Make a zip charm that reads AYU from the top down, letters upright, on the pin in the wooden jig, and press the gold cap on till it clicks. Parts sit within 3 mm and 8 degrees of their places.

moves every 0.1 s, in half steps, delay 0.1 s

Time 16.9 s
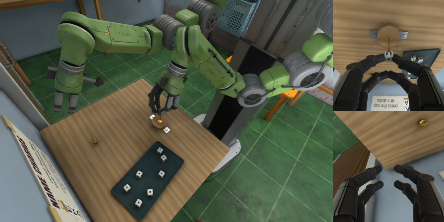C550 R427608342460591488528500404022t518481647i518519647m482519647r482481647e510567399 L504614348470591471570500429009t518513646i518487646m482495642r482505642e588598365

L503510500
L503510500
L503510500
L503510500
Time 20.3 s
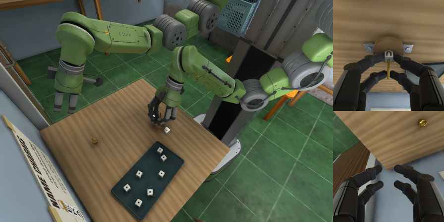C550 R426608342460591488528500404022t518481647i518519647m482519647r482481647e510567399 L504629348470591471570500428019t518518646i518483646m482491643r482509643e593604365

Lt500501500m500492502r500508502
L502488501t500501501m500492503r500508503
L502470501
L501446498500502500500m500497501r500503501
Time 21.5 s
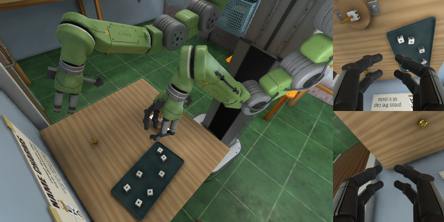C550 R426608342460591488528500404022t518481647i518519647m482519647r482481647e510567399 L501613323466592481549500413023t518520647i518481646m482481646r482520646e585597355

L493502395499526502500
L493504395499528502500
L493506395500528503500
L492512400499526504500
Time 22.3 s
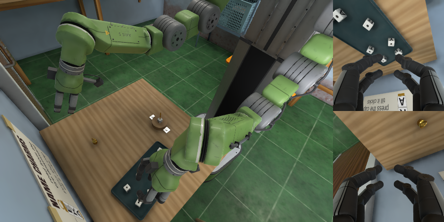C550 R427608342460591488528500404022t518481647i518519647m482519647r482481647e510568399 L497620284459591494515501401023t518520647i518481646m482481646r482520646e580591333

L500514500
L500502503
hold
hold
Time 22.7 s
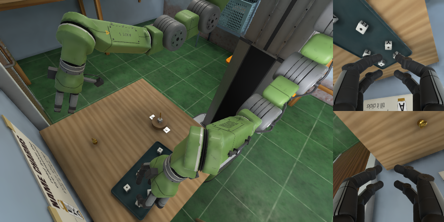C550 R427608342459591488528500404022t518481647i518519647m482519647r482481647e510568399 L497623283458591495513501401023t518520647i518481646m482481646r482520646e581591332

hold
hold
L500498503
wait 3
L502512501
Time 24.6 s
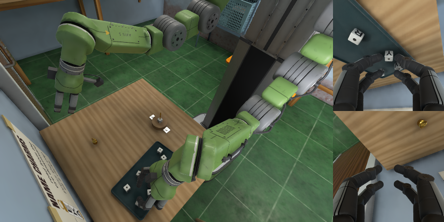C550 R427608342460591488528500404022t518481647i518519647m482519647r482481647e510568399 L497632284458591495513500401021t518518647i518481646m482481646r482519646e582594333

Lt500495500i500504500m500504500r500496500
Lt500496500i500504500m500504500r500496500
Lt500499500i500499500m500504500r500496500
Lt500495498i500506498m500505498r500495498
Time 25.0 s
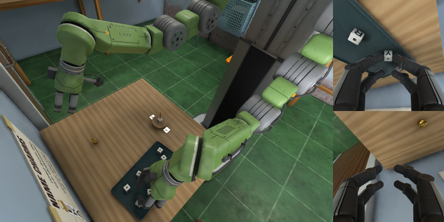C550 R427608342460591488528500404022t518481647i518519647m482519647r482481647e510568399 L497632283458591495513500401013t518514647i518484647m482486646r482514646e582594333

Lt500485493i500521491m500518491r500482491
Lt500477488i500533482m500528483r500472483
Lt500477487i500534481m500525485r500475485
L502494501t500477488
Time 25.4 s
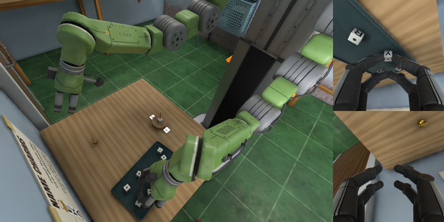C550 R427608342460591488528500404022t518481647i518519647m482519647r482481647e510568399 L497632284458591495513500401010t518512646i518486646m482495642r482505642e582594333

L502476501
L500454503500502500500
L501426508500514497500
L501408518498526496500
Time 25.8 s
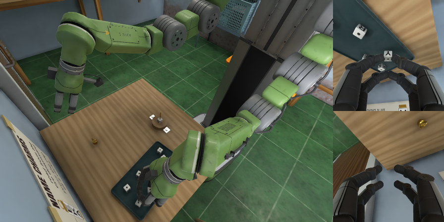C550 R427608342460591488528500404022t518481647i518519647m482519647r482481647e510568399 L497626284459591495512500401009t518511646i518486646m482495642r482505642e582593333

L503408542499534494500
L506424571501536496500
L509450596501538496500
L512474608501538496500
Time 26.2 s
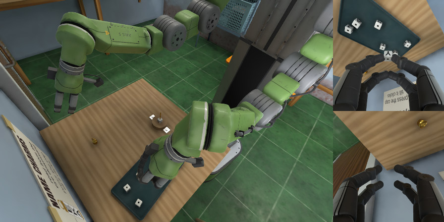C550 R427608342460591488528500404022t518481647i518519647m482519647r482481647e510568399 L498609294461592504489500401009t518511646i518486646m482495642r482505642e578587332

L513488614501538498500
L512492615503538500500
L512496615503538500500
L513494614503538500500
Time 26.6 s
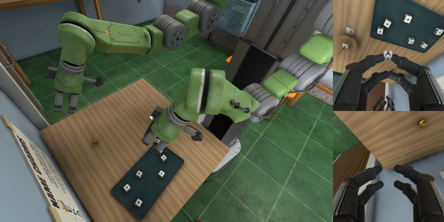C550 R427608342460591488528500404022t518481647i518519647m482519647r482481647e510567399 L500607318464592514463500407009t518511646i518486646m482495642r482505642e580588340

L515494615503538500500
L516494613503538502500
L515500608505538504500
L514508597505534504500
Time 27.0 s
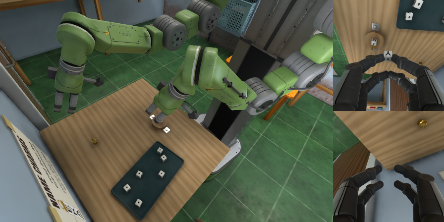C550 R427608342460591488528500404022t518481647i518519647m482519647r482481647e510567399 L503606341468592524440500420009t518511646i518486646m482495642r482505642e583589349

L510522566503524502500
L505532532503514502500
L503524510
hold
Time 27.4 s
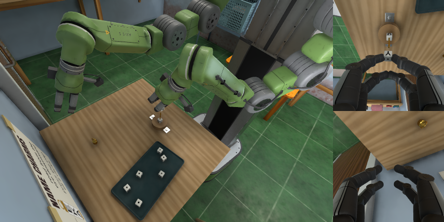C550 R427608343460591488528500404022t518481647i518519647m482519647r482481647e510567399 L504611353471591531428501430009t518511646i518486646m482495642r482505642e586593353

hold
hold
hold
L500502500
L498508499500502497500
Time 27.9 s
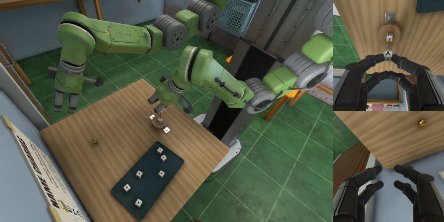C550 R427608342460591488528500404022t518481647i518519647m482519647r482481647e510567399 L504611353471590531428501430009t518511646i518486646m482495642r482505642e586593353

L501510498
L503510500
L502512501
L502510501
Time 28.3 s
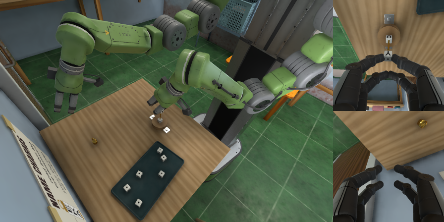C550 R427608342460591488528500404022t518481647i518519647m482519647r482481647e510567399 L504613353472591531428502431009t518511646i518486646m482495642r482505642e586594353

L502510501
L503510500
L503510500
L502510501
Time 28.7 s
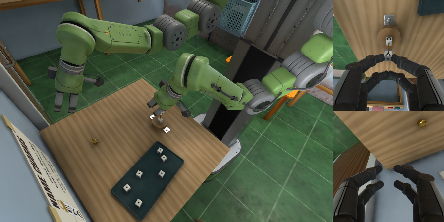C550 R427608342460591488528500404022t518481647i518519647m482519647r482481647e510567399 L504616353472591531428502431009t518511646i518486646m482495642r482505642e586595353

L502510501
L503510502
L504510501
L502510501
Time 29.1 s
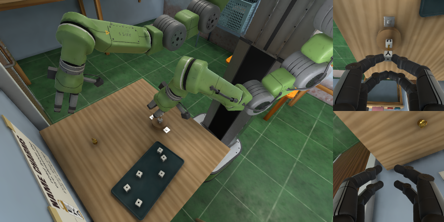C550 R427608342460591488528500404022t518481647i518519647m482519647r482481647e510567399 L504618353472591531428502431009t518511646i518486646m482495642r482505642e587596354

L502510501
L502510501
L503510500
L503510500
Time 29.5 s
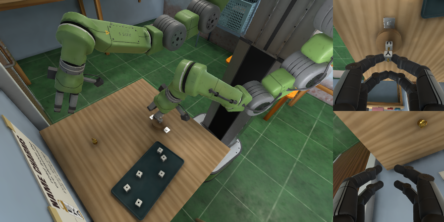C550 R427608342460591488528500404022t518481647i518519647m482519647r482481647e510567399 L504621353472591531428502431009t518511646i518486646m482495642r482505642e588597354

L502510501
L502510501
L502510501
L502510501
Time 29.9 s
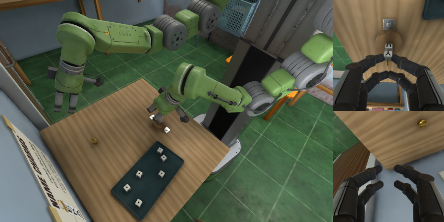C550 R427608342460591488528500404022t518481647i518519647m482519647r482481647e510567399 L504623353472591531428502431009t518511646i518486646m482495642r482505642e588598354

L502508501
hold
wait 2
L503498500t500486494i500521490m500514493r500486493
Lt500498499i500504499m500503499r500497499
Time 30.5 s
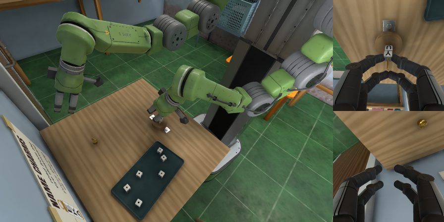C550 R427608342460591488528500404022t518481647i518519647m482519647r482481647e510567399 L504625353472591531428502431009t518511646i518486646m482495642r482505642e589598354

Lt500501500i500499500m500499500r500501500
Lt500501500i500499500m500499500r500501500
Lt500501500i500498500m500499500r500501500
Lt500502500i500498500m500498500r500502500
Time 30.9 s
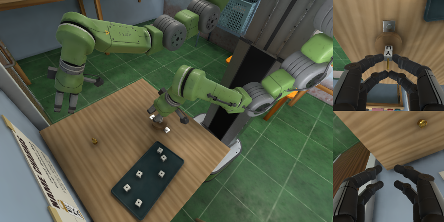C550 R427608342460591488528500404022t518481647i518519647m482519647r482481647e510567399 L504624353472591531428502431015t518514646i518483646m482493643r482507643e589598354

Lt500505500i500496500m500494501r500506501
Lt500505500m500491502r500509502
Li500499500m500491503r500509503
Lm500493502r500507502
L502492501t500501500
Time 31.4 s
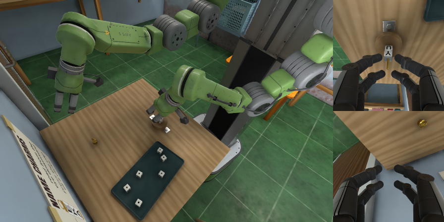C550 R427608342460591488528500404022t518481647i518519647m482519647r482481647e510567399 L504624353472591531428502431023t518519646i518480646m482485645r482515645e589598354

L502472501r500502501
L503454492m500498501
L505440474
L508446448499502502500r500501500
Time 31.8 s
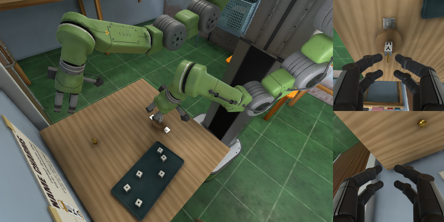C550 R427608342460591488528500404022t518481647i518519647m482519647r482481647e510567399 L504620352472591531428501431023t518520647i518480646m482481646r482519646e588597354

L510470419i500499500
L511496397500502500500
L512508390500504500500
L511514395
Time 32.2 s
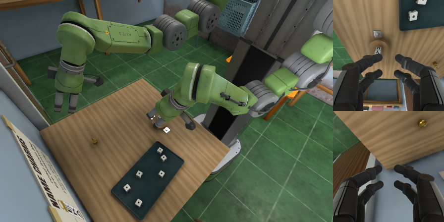C550 R427608343460591488528500404022t518481647i518519647m482519647r482481647e510567399 L505613337472591531427501432024t518520647i518480646m482480647r482520647e585591347

L512526406499502502500
L512536423499502502500
L508540453
L505532481
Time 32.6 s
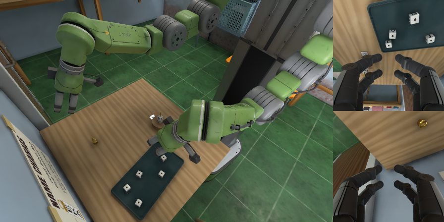C550 R427608342460591488528500404022t518481647i518519647m482519647r482481647e510568399 L508618317472590533425501434024t518520647i518480646m482480647r482520647e584589338

L502516497
hold
L500498503
hold
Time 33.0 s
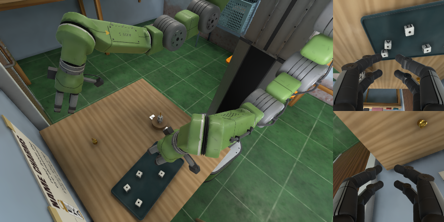C550 R427608342459591488528500404022t518481647i518519647m482519647r482481647e510568399 L508623314472590532425501434024t518520647i518480646m482480647r482520647e585591337

L502506501
L503518502500502500500
L505530504500504500500
L505534504500504500500
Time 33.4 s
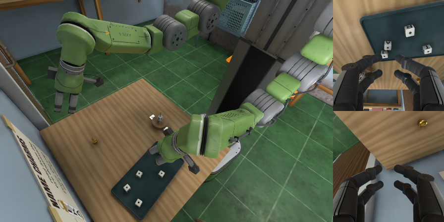C550 R427608342460591488528500404022t518481647i518519647m482519647r482481647e510567399 L508625314472591532425500434024t518520647i518480646m482480647r482520647e585591338

L505532504
L503526502
L502518501
hold
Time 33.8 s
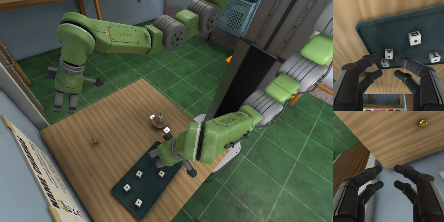C550 R427608342460591488528500404022t518481647i518519647m482519647r482481647e510567399 L508631315473590533424501435024t518520647i518480646m482480647r482520647e586594338

L502502501
hold
hold
Lt500496500i500504500m500505500r500496500
Lt500495500i500505500r500495500
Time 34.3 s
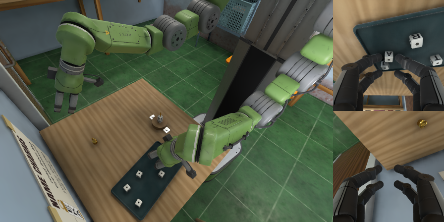C550 R427608342460591488528500404022t518481647i518519647m482519647r482481647e510567399 L508633315473591533424501435024t518520647i518480646m482480647r482520647e586594339

Lt500495500m500505500r500495500
Lt500495500i500505500m500506500r500495500
Lt500496500i500505500r500495500
Lt500498499i500504499m500504499r500497499
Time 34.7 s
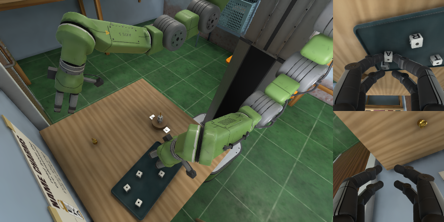C550 R427608342460591488528500404022t518481647i518519647m482519647r482481647e510567399 L508633315473591533424501435014t518514647i518484647m482487647r482514647e586594339

Lt500488495i500518492m500516492r500484493
Lt500480489i500529484m500527484r500473485
R507498498 L502492501t500479489i500530483m500524485r500476486
R517500485 L502474501t500479490m500522488
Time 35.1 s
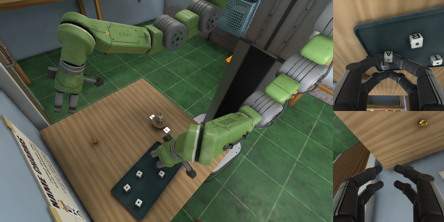C550 R427608342460591488528500404022t518481647i518519647m482519647r482481647e510567399 L508633315473591533424501435010t518512646i518486646m482495643r482506643e586594339

R532504469 L502452501t500479489i500531483m500522487r500478487
R548510451 L502428504
R556522445 L501414516500498500500
R549542450 L497412536500496500500
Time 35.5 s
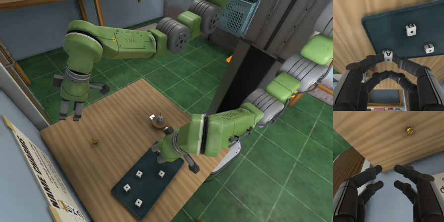C550 R434609334460591488528500404022t518481647i518519647m482519647r482481647e513568396 L508621315473591532424500435010t518512646i518486646m482495643r482506643e585591338

R537554465 L493424561500496500500
R521550483 L491448584
R508534496 L490470598501496498500
R503514500 L490484604
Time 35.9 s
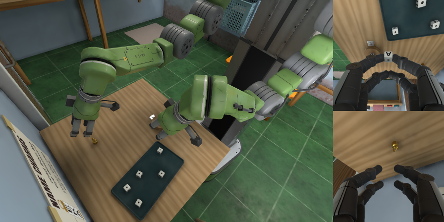C550 R440620328459591489528500404022t518481647i518519647m482519647r482481647e517571393 L507608329472591531426500433010t518512646i518486646m482495643r482506643e584587342

L492492602500496500500
L492502595
L493512578502498501500
L497524546503498500500
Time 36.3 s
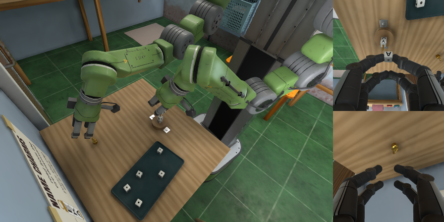C550 R440621328459591488528500404022t518481647i518519647m482519647r482481647e517572393 L504607349471591530428500431010t518512646i518486646m482495643r482506643e585591351

L501526518
L502516504
hold
hold
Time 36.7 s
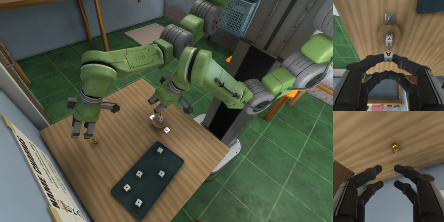C550 R440621328460591488528500404022t518481647i518519647m482519647r482481647e517572393 L504612353471591531428501430010t518512646i518486646m482495643r482506643e586594353

hold
L500500500
L500504500
L500506500499500502500
L500506503
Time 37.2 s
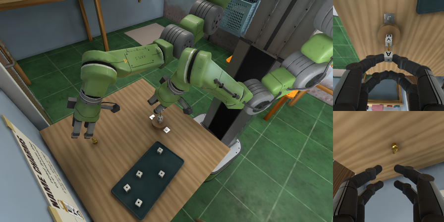C550 R440621328459591488528500404022t518481647i518519647m482519647r482481647e517572393 L504612353471591531428501430010t518512646i518486646m482495643r482506643e586595353

L500506503
L502508501
L502510501
L502510501
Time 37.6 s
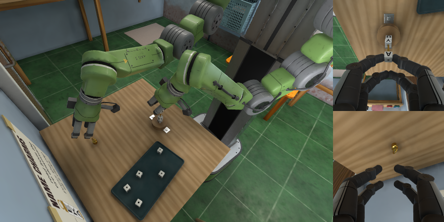C550 R440621328459591488528500404022t518481647i518519647m482519647r482481647e517572393 L504614353470590531428500430010t518512646i518486646m482495643r482506643e586596353

L502510501
L503510500
L503510500
L502508501
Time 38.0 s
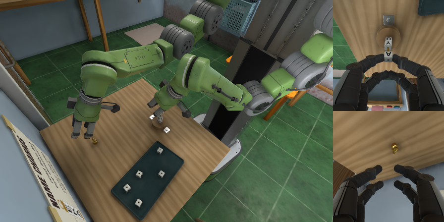C550 R440621328460591488528500404022t518481647i518519647m482519647r482481647e517572393 L504617353470590531428500430010t518512646i518486646m482495643r482506643e587597354

L502508501
L502510501
L502510501
L502510501
